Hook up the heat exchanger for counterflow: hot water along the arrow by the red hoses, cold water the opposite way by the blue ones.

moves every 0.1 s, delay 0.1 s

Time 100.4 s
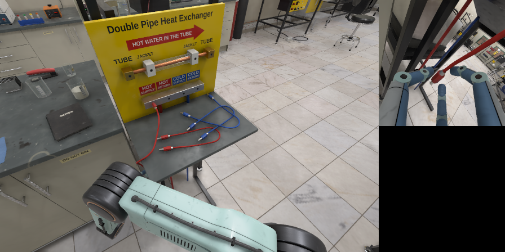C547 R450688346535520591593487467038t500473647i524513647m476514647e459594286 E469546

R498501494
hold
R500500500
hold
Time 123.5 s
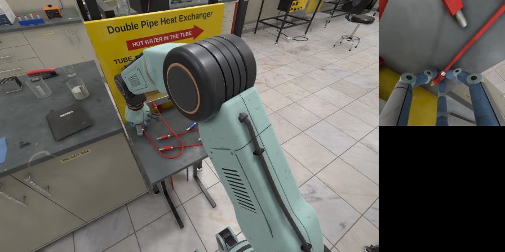C547 R448632372489598516425502434019t500481647i513509645m485509648e506531304 E469546

Rt500523487i478486484m526483479
Rt500525486i477485482m525483480
Ri478485482m521484482
Ri479485483m518483484
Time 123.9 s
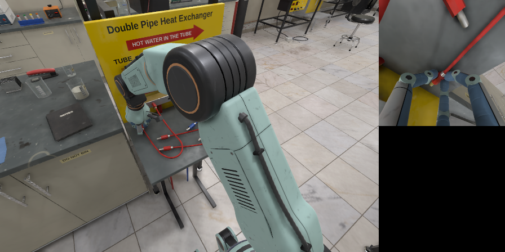C547 R448632372489598517425503434010t500483645i509508643m497509641e506531304 E469546

hold
hold
R498501500
R499496499
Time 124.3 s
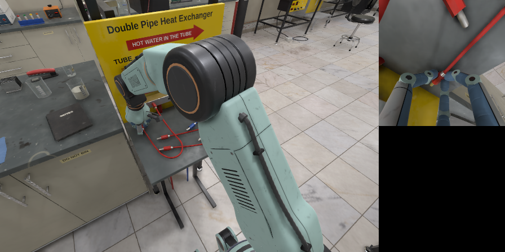C547 R448632372489598517425503434010t500483646i510508643m498509641e506531304 E469546

R501490497
R503486495t500519490i484489489m511487490
R504487494t500517492i486490491m509488492
R503490494
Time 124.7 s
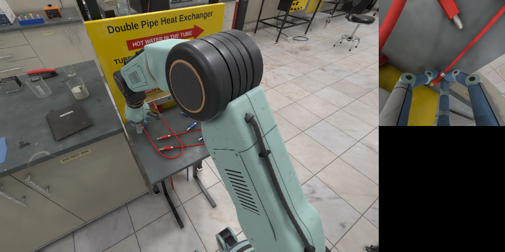C547 R449627370489598516425503434010t500483646i510508643m497509642e508529301 E469546

R502495496
hold
hold
hold
R502490499
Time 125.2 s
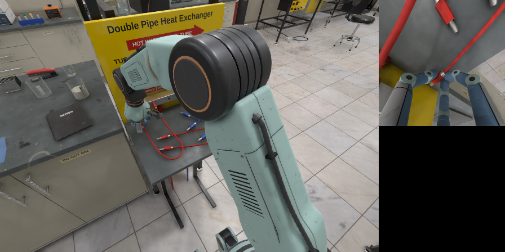C547 R450626369489598516425502434010t500482646i510508643m497509642e509528300 E469546

R504480497
R506470496500501500500
R506462496
R507452496
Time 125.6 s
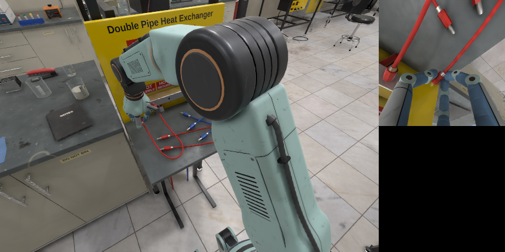C547 R452614368489598516424502435010t500482646i510508643m497509642e513523296 E469546

R508446497500501499500
R508443498500502499500t500520490i484489489m511487490
R507446499499502500500t500522488i482487487m514485488
R505452501t500524486i479486484m516484485
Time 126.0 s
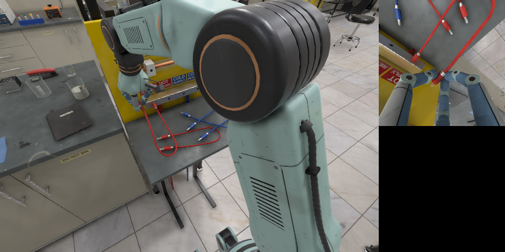C547 R455593367490598517423503436010t500483646i510508643m497509642e517520292 E469546

R503460502500501500500t500525486i478485483m517483484
R501473502
R500483501
R499490501
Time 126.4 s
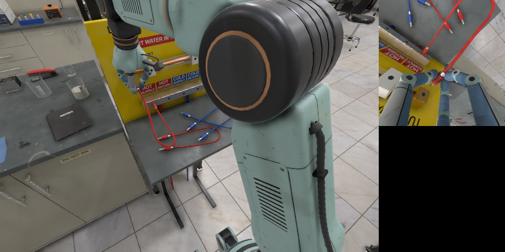C547 R456577368490598517422503437010t500483646i509508643m498509642e519519291 E469546

R499494501
R499497501
hold
hold
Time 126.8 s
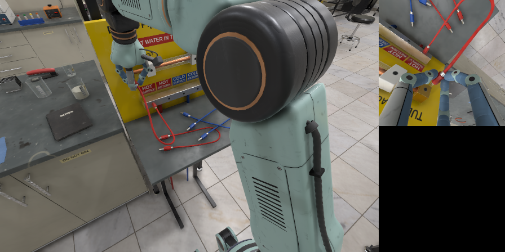C547 R455575368490598517422503437010t500483646i509508643m498509642e518519291 E469546

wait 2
R500500501
R497499506499501500500
R494499512499503500500
R494500511
R496500508t500523487i480486485m515484486
